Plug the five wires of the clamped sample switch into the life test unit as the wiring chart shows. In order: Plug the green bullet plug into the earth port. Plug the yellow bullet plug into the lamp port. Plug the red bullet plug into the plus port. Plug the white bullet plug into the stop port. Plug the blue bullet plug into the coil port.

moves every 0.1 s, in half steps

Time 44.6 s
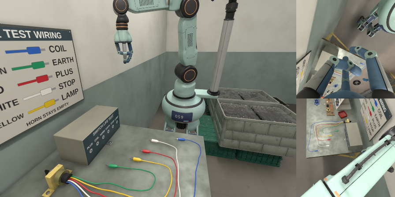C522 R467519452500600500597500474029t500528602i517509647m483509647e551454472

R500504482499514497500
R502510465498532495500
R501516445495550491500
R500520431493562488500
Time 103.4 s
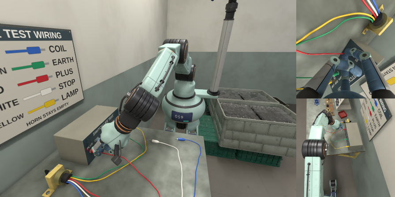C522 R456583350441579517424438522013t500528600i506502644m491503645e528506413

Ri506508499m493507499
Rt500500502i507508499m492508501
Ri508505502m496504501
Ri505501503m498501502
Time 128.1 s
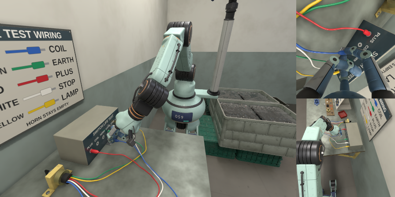C522 R463581364441579517424438522016t500528601i510499644m490499644e533489422

R477504475498500499500
R473504473
R474502480
R478500489
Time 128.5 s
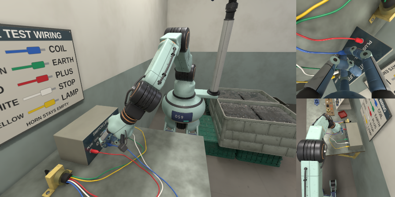C522 R458582360441579517424439522016t500528601i510499644m490499644e530494419

R483500498
R486500502
R487500503
R490500502
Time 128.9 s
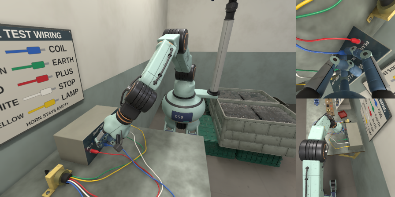C522 R455582360441579517424439522016t500528601i510499644m490499644e529496419

R492500503
R492500503
R489500504
R484500505
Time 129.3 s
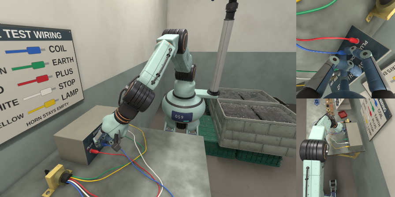C522 R453581360441579517424439522016t500528601i510497643m490497643e528496419

R484500505
R487502505
R489502504
hold
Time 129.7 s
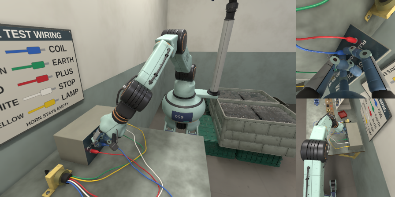C522 R452581361441579516424439522017t500528601i510495642m490496642e527496419

R500502500
R507502499
R507502499
hold
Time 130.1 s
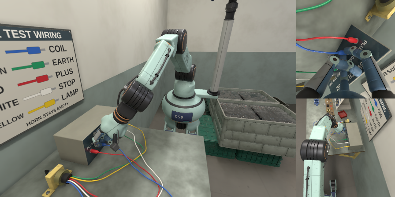C522 R452582361441579517424439522016t500528601i510498643m490498643e528496419

hold
hold
Rt500501502i508505499m492505499
Rt500500499
Ri509504499m491504499
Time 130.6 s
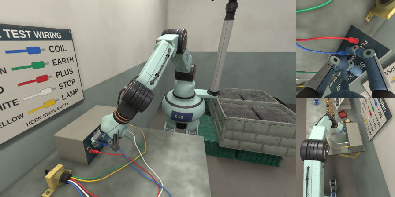C522 R453582361441579517424439522023t500528601i515501642m485502642e528496419

Rt500500499i510507502m490507502
Ri503506503m497506503
Ri499505504m501505504
Rt500500501i496503503m504503503
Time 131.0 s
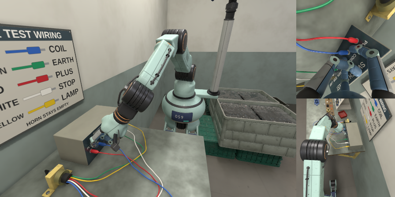C522 R453582361441579517424439522031t500528600i520507646m480507646e528496419

Rt500500502i495504503m505503503
R497500501i493505502m507505502
Ri493507501m507506501
Ri495508500m506507500
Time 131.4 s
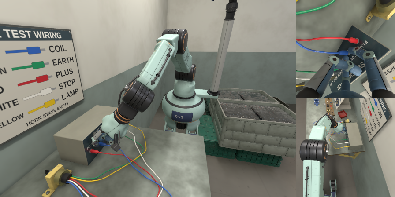C522 R453582360441579517424439522024t500528602i513508647m487508647e528496419

Ri499509499m502508499
R497500501i504509499m496508499
R513502497
R529504494502500501500
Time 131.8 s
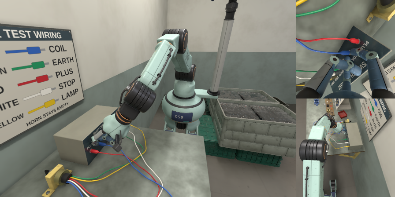C522 R455582360441579517424439522031t500528603i515516646m485515646e528496419

R533506492i505494502m496495501
R526506493i502492501m498493501
R513504497i500494500m500495500
hold
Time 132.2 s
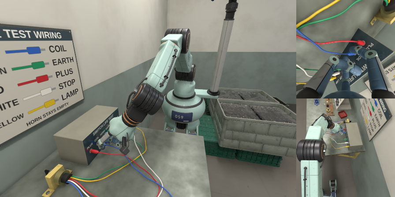C522 R460583359441579517424438522029t500528602i518509647m483510646e531496418

Rm501500500
Ri499500500
Ri491496500m508495500
Ri489494499m511494499
Ri489494497m511493497
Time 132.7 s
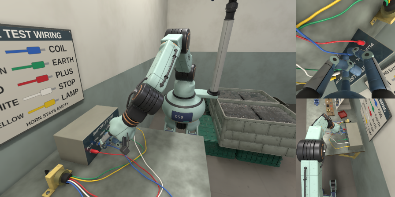C522 R460583359441579517424438522020t500528603i511507647m489507647e531496418

Ri492496497m508496497
Ri491495496m508496497
Ri486493494m511495495
Rt500500499i485493492m515493492
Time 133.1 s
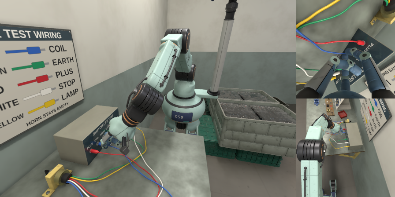C522 R460583359441579517424438522013t500528602i507502646m492502646e531496418

Rt500500498i482494489m517494489
Ri481495488m520495488
Ri480497488m521497488
hold
hold
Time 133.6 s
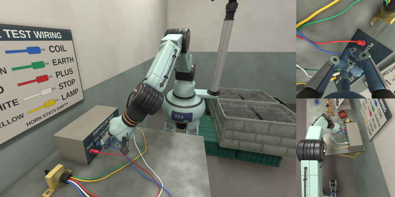C522 R460583359441579517424438522013t500528600i507502646m493501646e531496418

R493500501
R485500504
R479498506t500500502i495502498m505502498
R477496506i492505497m507506497
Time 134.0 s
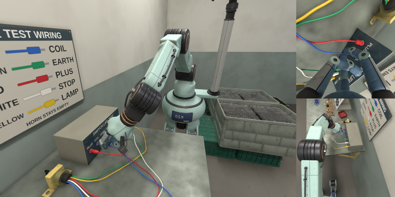C522 R458583359441579517424439521014t500528602i508497644m493497644e530496418

R474496507t500500499i489510496m510511497
R471498508i488510496m511511497
R474500507
R479500507i486509497m513510498
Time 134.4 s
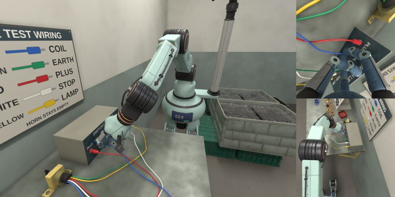C522 R456582360441579517424439522014t500528600i508497643m492497643e529496418

R479502507
R480506508
R490506506
R501506503
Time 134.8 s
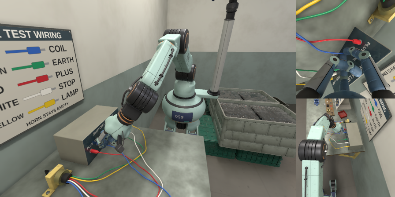C522 R456582360441579517424439522013t500528600i508498644m493498644e529496418

R509508500
R514506498
R507504499
R500502500i492496496m506496497
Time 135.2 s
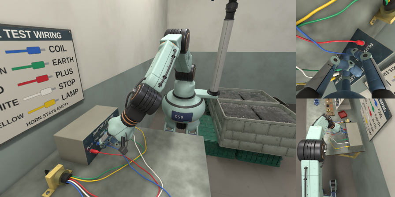C522 R459583359441579517424438522016t500528600i508506647m493506646e530496418

Ri489492493m509492494
Ri486489490m511490491
Rt500500501i493495494m504496495
Ri508506500m492506500
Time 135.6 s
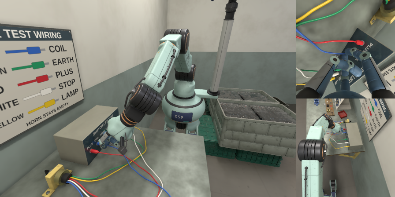C522 R458583359441579517424438522014t500528601i508502645m492502645e530496418

Rt500500502i507508500m494508500
Ri506508499m494509499
Ri507506501m494505501
Ri504502502m496501502
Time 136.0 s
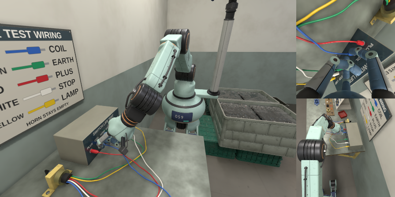C522 R459583359441579517424438522028t500528602i516511645m485511645e530496418

Rt500500498i502499502
hold
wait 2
R508478497t500500501
R518454495
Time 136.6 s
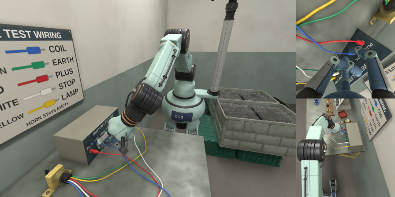C522 R459581359441579517424438522029t500528600i517510647m483510647e531495418

R533432492t500500502
R544418488
R554414484
R560420483
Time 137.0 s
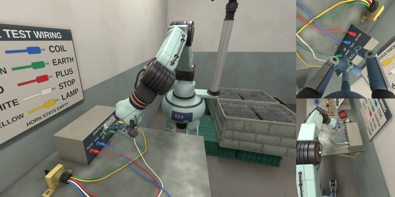C522 R469565356441579517424438522029t500528602i516510647m483510647e537488421

R552436485
R538456490
R523474494
R513486497
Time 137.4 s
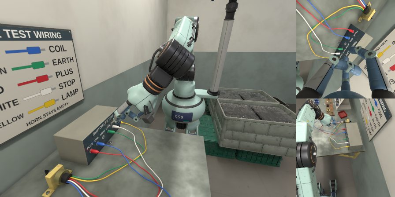C522 R477554354441579517424438522029t500528602i517510647m483510647e541484423

R505494498
hold
hold
hold
